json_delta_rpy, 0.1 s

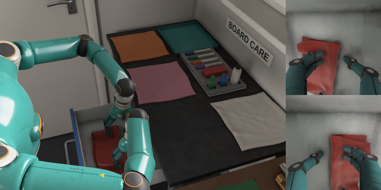R 438 -79 709, -20 1 -98, -98 -1 20, 49, tips 0 -34 145, 12 33 147, -12 33 147. L 441 83 709, -21 0 -98, 98 0 -21, 50, tips 0 34 146, 12 -33 147, -12 -33 147. Base. Camera 324 -682 1622, 21 70 -68, 95 -30 -1

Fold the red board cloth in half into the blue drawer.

{"right": {"position": {"x": 0.4, "y": -0.3, "z": 10.5}, "rotation": {"roll": -0.2, "pitch": -1.7, "yaw": 0.0}}, "left": {"position": {"x": 0.2, "y": 0.0, "z": 10.4}, "rotation": {"roll": 0.0, "pitch": -1.7, "yaw": -0.1}}}
